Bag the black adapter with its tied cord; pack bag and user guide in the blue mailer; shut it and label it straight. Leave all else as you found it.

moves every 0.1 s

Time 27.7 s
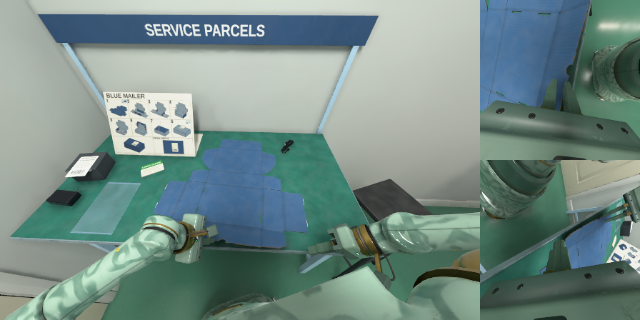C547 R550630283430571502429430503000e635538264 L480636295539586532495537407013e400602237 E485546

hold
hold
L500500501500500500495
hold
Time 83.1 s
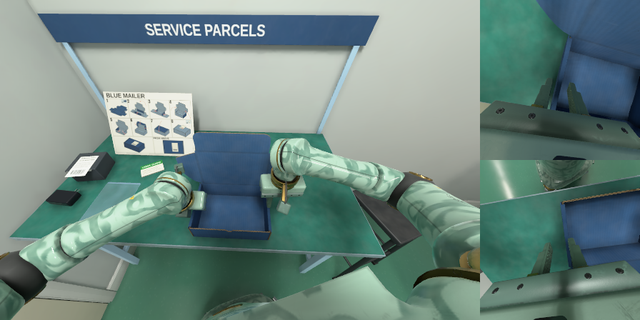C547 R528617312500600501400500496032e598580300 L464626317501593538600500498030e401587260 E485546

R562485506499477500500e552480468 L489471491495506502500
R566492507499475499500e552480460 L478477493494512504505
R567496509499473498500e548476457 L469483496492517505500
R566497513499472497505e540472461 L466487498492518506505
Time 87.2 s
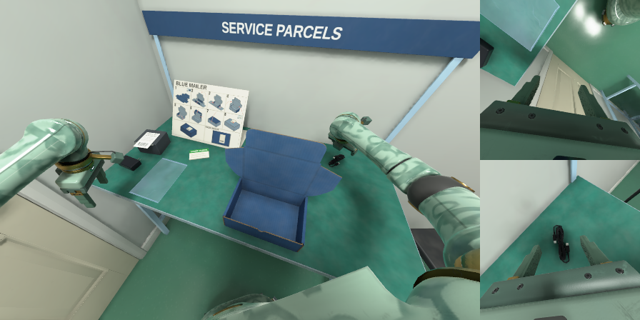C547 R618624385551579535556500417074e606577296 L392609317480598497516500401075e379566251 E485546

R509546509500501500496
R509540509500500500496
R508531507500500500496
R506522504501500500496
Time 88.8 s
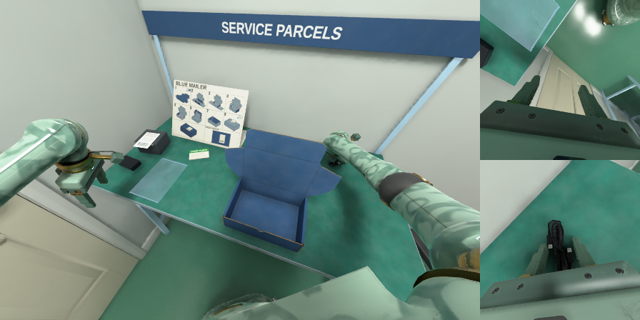C547 R622645389551579534555500417048e596581301 L392609317480598497516500401075e379566251 E485546

hold
R500499499500500500496
hold
R500500500500500500496
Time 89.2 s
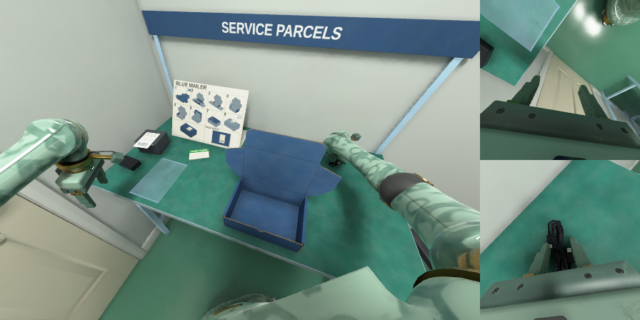C547 R622645389551579534555500417040e596581301 L392609317480598497516500401075e379566251 E485546

hold
R500499500500500500496
R500499499
R500499499500500500496
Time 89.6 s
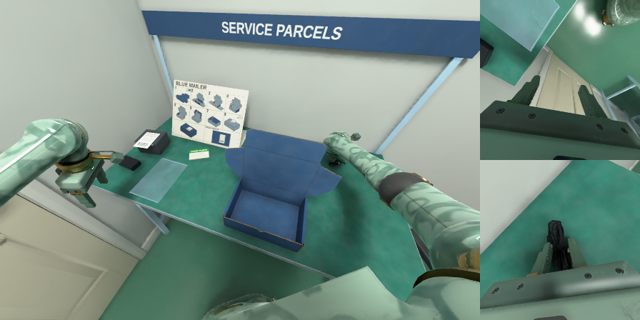C547 R622645389551579534555500417032e596581301 L392609317480598497516500401075e379566251 E485546

hold
R501500500500500500496
hold
hold
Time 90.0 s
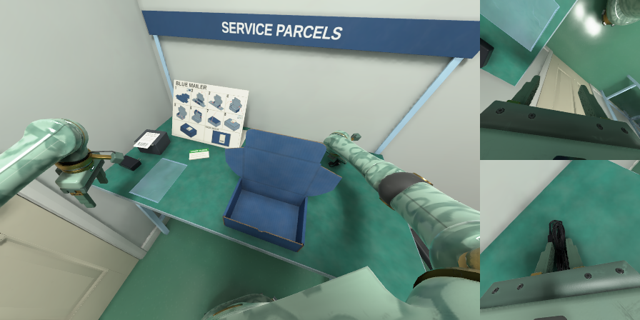C547 R623645389551579534555500417024e596581301 L391609317480598497516500401075e379566251 E485546

hold
R499499499500500500496
hold
R500499500500500500496
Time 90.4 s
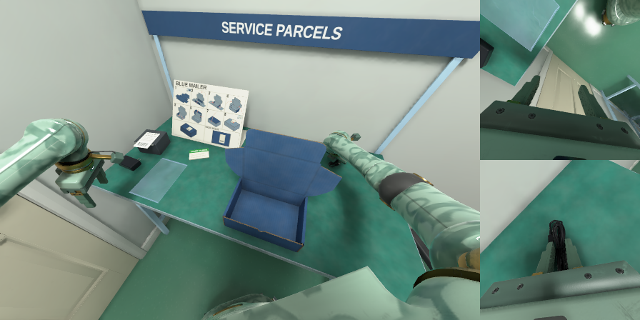C547 R622645389551579534555500417021e596581301 L391609317480598497516500401075e379566251 E485546

hold
R500499500500500500496
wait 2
R498483496
R496468492501499500500
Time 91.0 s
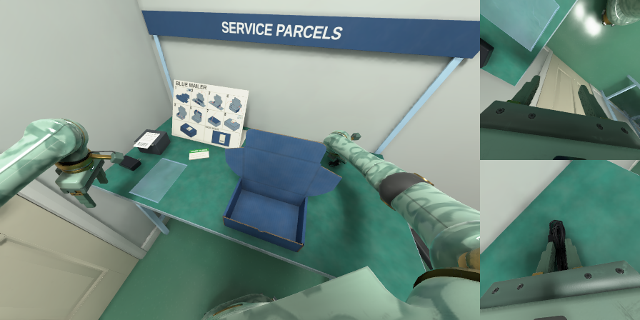C547 R622642389551579534555500417021e597581300 L392609317480598496516500401075e379566251 E485546

R497462479501495500500
R497463467500490500500
R499465458499486500500
R499468454499484500500
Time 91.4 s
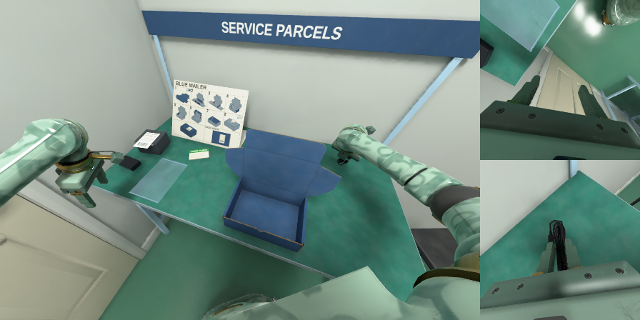C547 R621627377547578541566501425021e617574286 L391609317480598497516500401075e379566251 E485546

R499469452499483500500
R498471455499484500500
R497481470498490501500
R497493488498496501500
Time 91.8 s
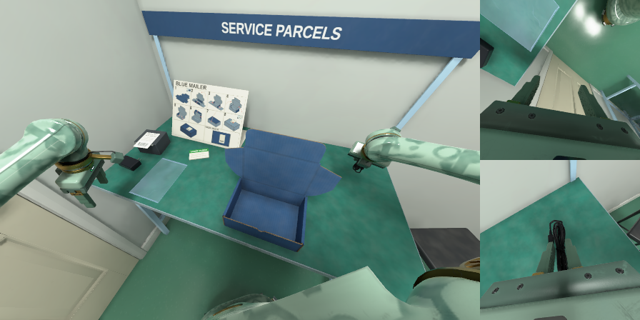C547 R620616361537578550580500440021e632548274 L391609317480598497516500401075e379566252 E485546

hold
hold
hold
hold
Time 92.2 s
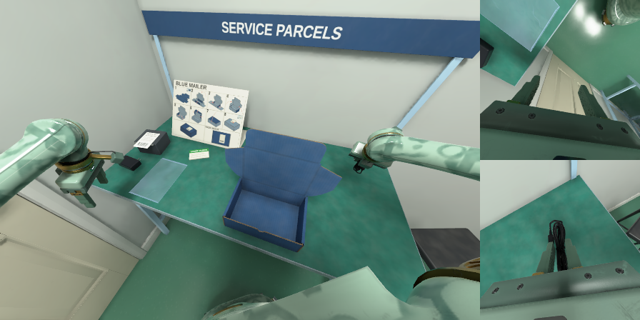C547 R620616360537579549580500440021e632547273 L391609317480598497516500401075e379566251 E485546

hold
R501499499
hold
hold
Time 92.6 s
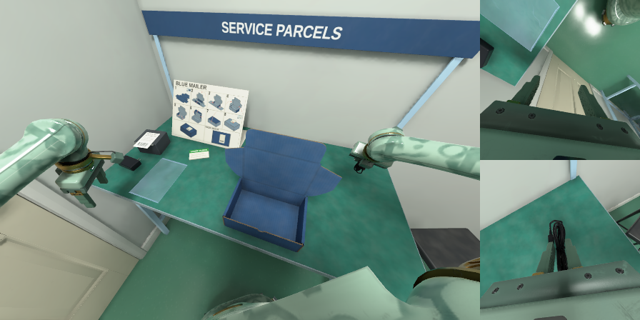C547 R620616360537579549580500440021e632546273 L391609317480598497516500401075e379566251 E485546

hold
hold
B500502498
B500509490
B499518479
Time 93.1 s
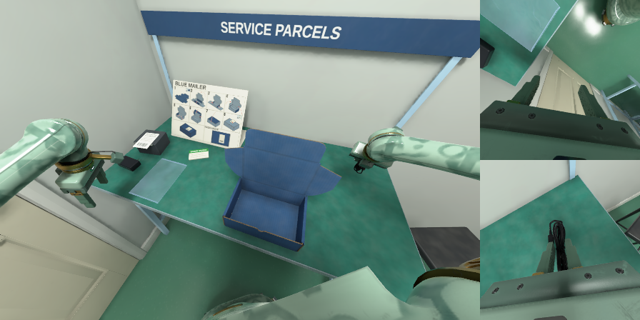C547 R620616360537579549580500440021e631546273 L391609317479598496516500401075e378566251 E485546

B499528468
B499537459
B500545451
B500551444
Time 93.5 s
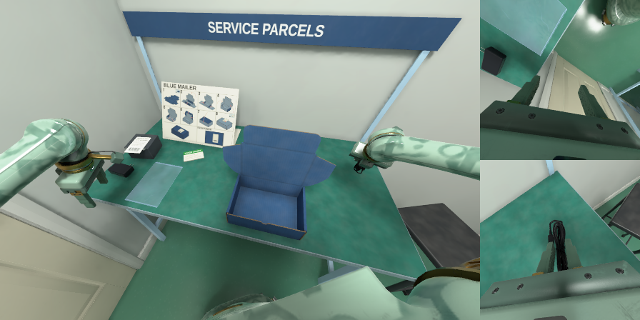C547 R620616360537579549580500440021e631546273 L391609317480598497516500401075e378566251 E485546

R499499500 B500556438
B500558435
B500559434
B500559434
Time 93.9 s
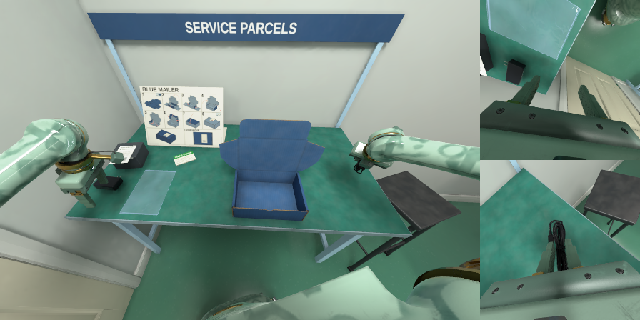C547 R620616360537579549580500440021e632546273 L391609317480598497516500401075e379566251 E485546

B500557437
B500553441
B500547447
B500540455
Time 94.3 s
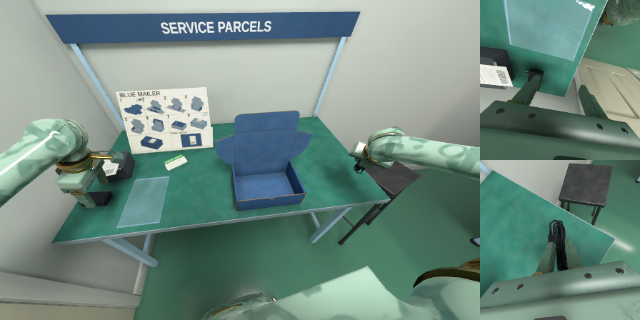C547 R620615360537579549580500440021e631546270 L392609317480598497516500401075e378566253 E485546

B500531465
B499522475
B499512486
hold
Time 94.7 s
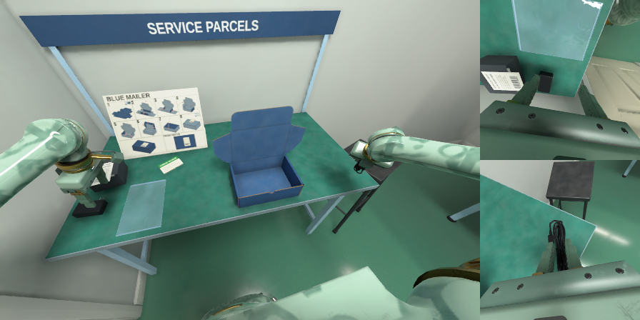C547 R620615360537579549580500440021e632546273 L392610317480598497516500401075e379566251 E485546

hold
hold
hold
hold
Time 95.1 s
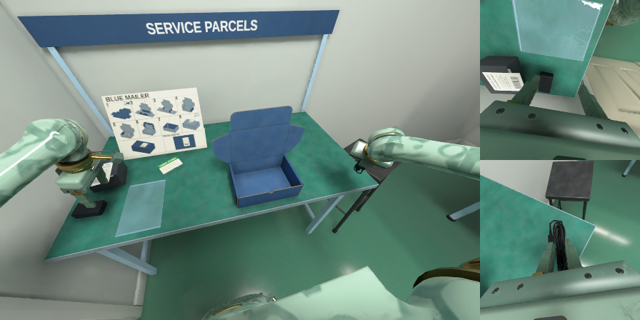C547 R620616360537579549580500440021e632546273 L391609317480598497516500401075e379566251 E485546

E507500
E530499
E562497
E591495
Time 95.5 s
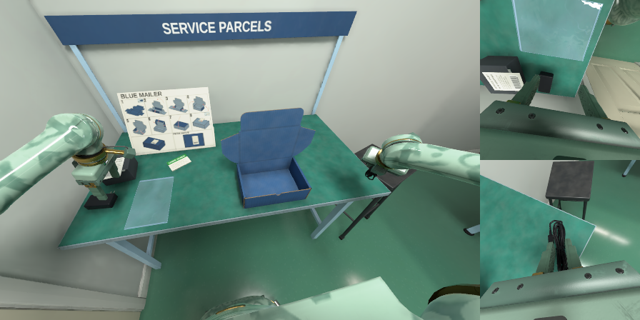C547 R632616347541579545574500433021e635546260 L401609328479598499506500400075e381566263 E490546

E604495
E595495
E566497
hold
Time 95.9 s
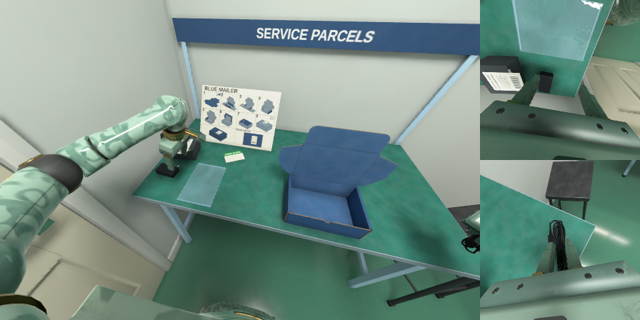C545 R667616287556579526542500409021e636547205 L446610358480598507467500406075e404566306 E513545

hold
hold
hold
hold
hold
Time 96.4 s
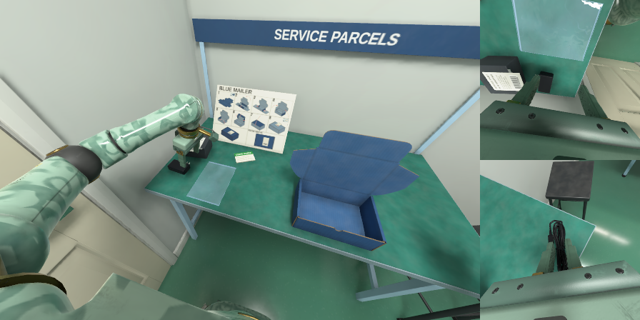C545 R670616278557579523538500407021e635547198 L453610361481598508462500407075e408567311 E516545

R473496504500496500500 L493505505
R446493508500491500500 L485510510500500500497
R433491510500489500500 L481513512
R432492510500489500500 L482513512
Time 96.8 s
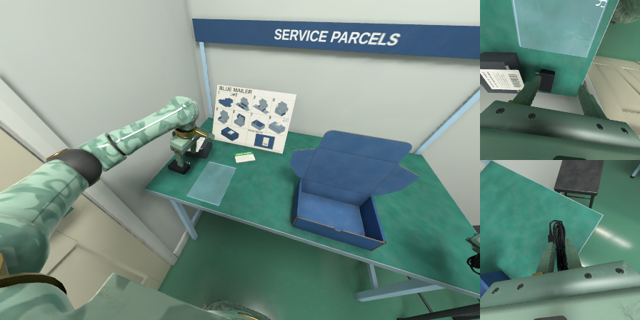C545 R656614280555579528545500411021e635547198 L449613364481598507462500407072e407569310 E516545

R433493511500489501500 L483512512
R434494512500489501500 L483512512500499500500
R433495514500489500500 L482512513
R432497516500489500500 L483513512500500500497
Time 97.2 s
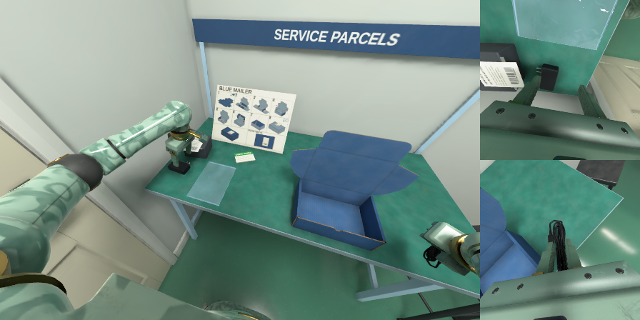C545 R624611286549579537560500420021e633563203 L441619370481598507463499407072e407571309 E516545

R434499519500489500500 L483513512501500500500
R435501520500489500500 L483512512
R435501520500488500500 L482512512
R435501520500488500500 L482512512500499500500
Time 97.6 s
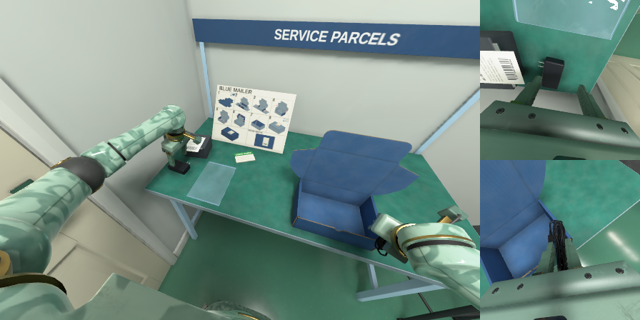C545 R596612294543579544573499431021e622586219 L433625375481598507463500407069e407573308 E516545

R435502520501489500500 L482512512
R435502520501489500500 L484511512
R435502520500488500500 L490507507
R435502520500488501500
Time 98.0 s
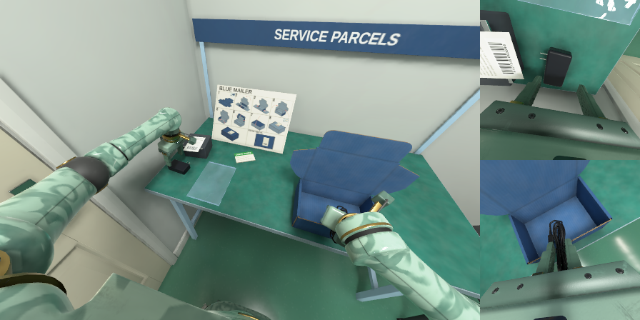C545 R569613302535579551583499444021e603601237 L427630380481598507464500407069e410573309 E516545

R436503522500489501500
R438505524500489500500
R443511530501489500500
R449518537501490501500 L500500500
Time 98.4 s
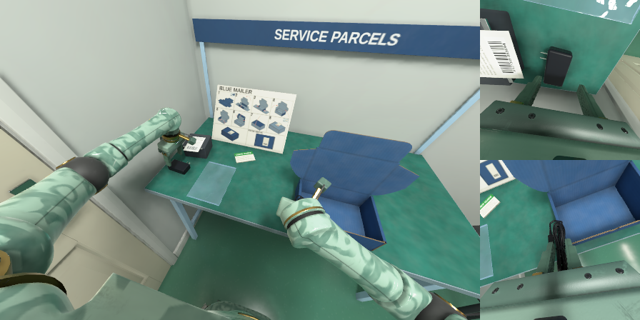C545 R546615311528579555590499456021e586602252 L427630380481598507464500407069e409573309 E516545

R458524543500492501500
R466529547500493501500
R473532549500494501500
R479535549501495502500
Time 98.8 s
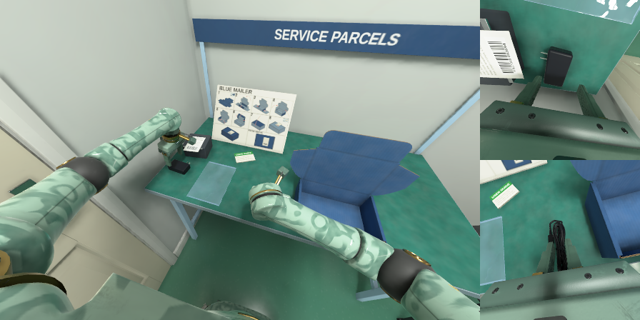C545 R527627333522579557594498467021e578594267 L427630380481598507464500407069e409573309 E516545

R491538542
R501540533501498501500
R505531519
R503519506
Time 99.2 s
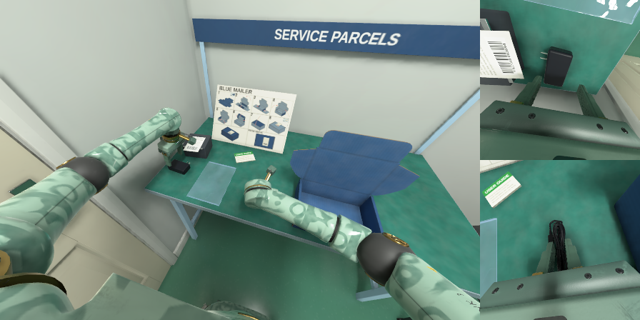C545 R524642346519579559595499470021e571590272 L427630380481598507464500407069e409573309 E516545

hold
R502503499
hold
hold
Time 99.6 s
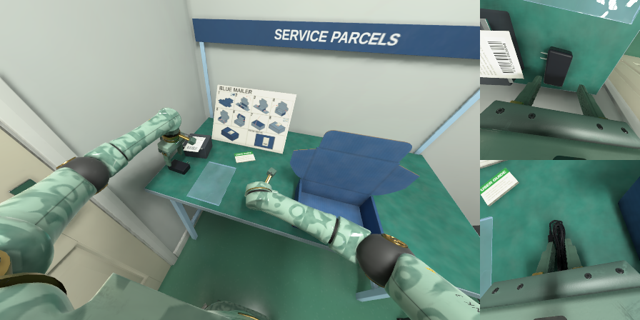C545 R525645347519579559595500470021e571591271 L427630380481598507464500407069e409573309 E516545

hold
hold
hold
R501500500
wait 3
R500500499500500500505 L499516504500501500496
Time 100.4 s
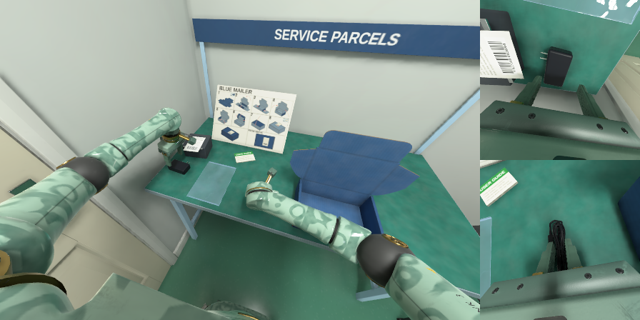C545 R525645347519579559595500469021e572591271 L427630380481598507464500407068e409573309 E516545

R500500499500500500510 L498531508
L499532507
R500500500500500500523 L500523503
L500512500
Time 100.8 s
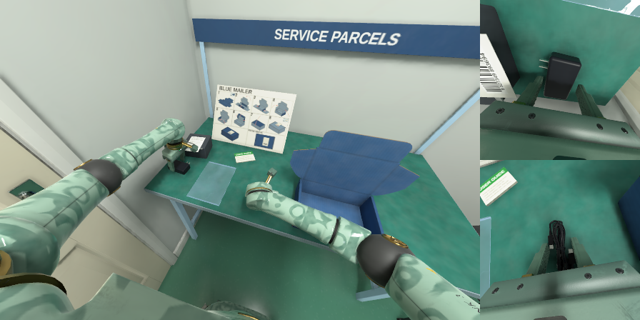C545 R525645347519579559595500469044e572591271 L426642382481598507463499407065e415576310 E516545

R500497498 L500504500501501500495
R498482490501500500500 L500500500
R497467480502500500500 L500499500500500500495
R500463468506500499500
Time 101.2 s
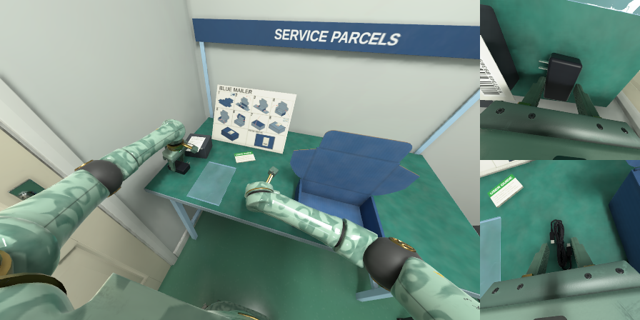C545 R524638342519578560595500470044e574592270 L426643382481598508463500407055e416577310 E516545

R504466458509501497503 L501499499500500500495
R505469453511501496500
R505469453512501496500 L500499499501500500495
R505469452512500496500
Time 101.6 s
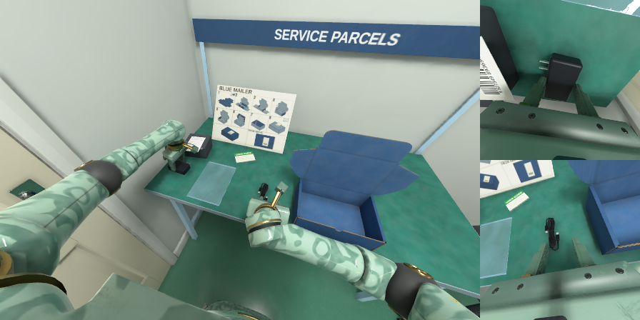C545 R526625324522567571595501470047e581599260 L427643382481598508463500407053e415577310 E516545

R504473460510500496500
R503485477
hold
hold
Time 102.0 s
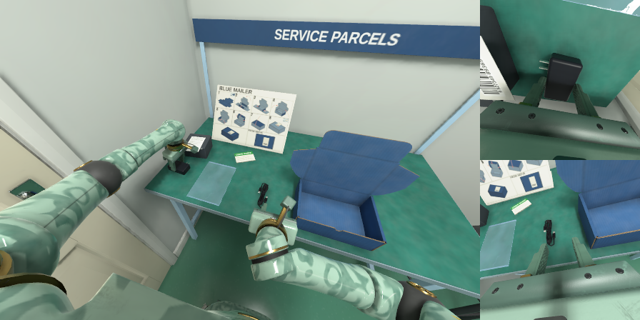C545 R527618314524560576595500470047e582604253 L427643382481598508463500407053e415577309 E516545

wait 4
L500499500
hold
hold
L508485493500498500500
L517472485500494501500
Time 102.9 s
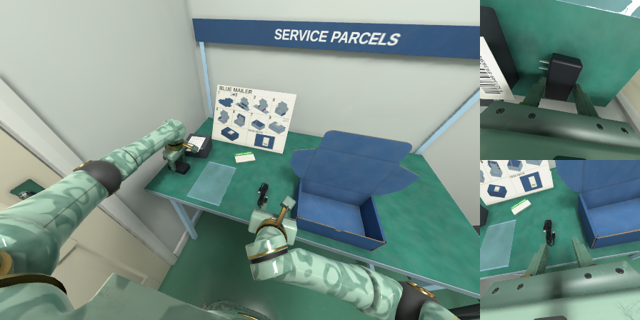C545 R527618313524560576595500470047e581604253 L428641381481598508464501407053e414577309 E516545

R500499499 L532471476500486501500
R500499499 L546478470500479500500
L555485469500473500500
L558489471500469500500
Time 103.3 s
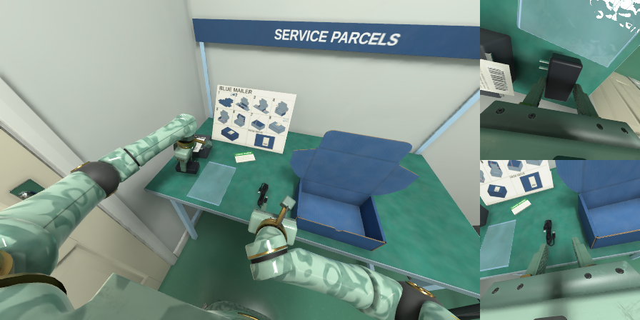C545 R527618314524560576595500470047e581604253 L442631372479598504485501401053e415577309 E516545

L558494476500466500500
L557497480500464499500
L555500483500463499500
L553501485500463500500
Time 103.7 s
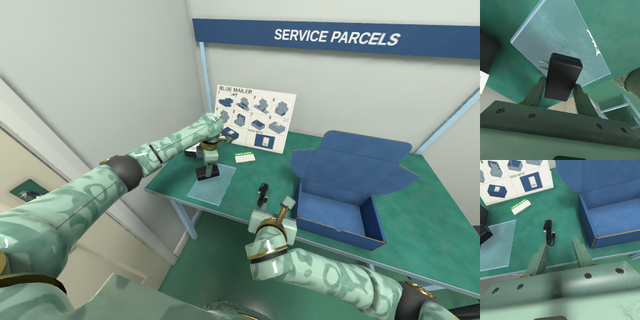C545 R527618313524560576595500470047e581604253 L469630361481598491541500409053e428576314 E516545

L554501486501464500500
L554501486501464500500
L554501485501463499500
L551505486501465499500
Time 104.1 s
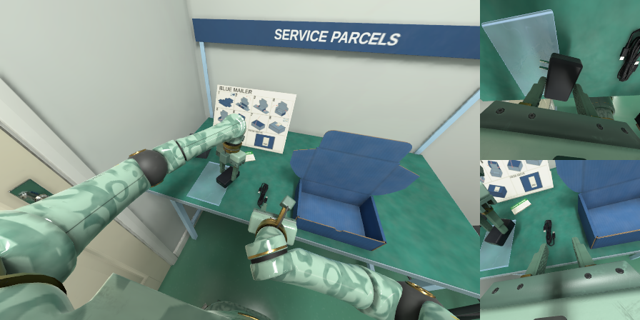C545 R527618313524560576595500470047e581604253 L491631355487598483582500443053e444574316 E516545

L540518490501473499500
L526532493500482500500
L512530496500491500500
L504519499
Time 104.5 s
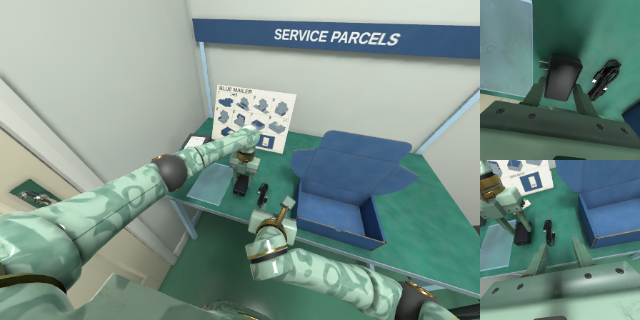C545 R527618313524560576595500470047e581604253 L504641352493598479595500469053e456577314 E516545

L500508500
L499503500501500500500
hold
hold
L500500500500500500500
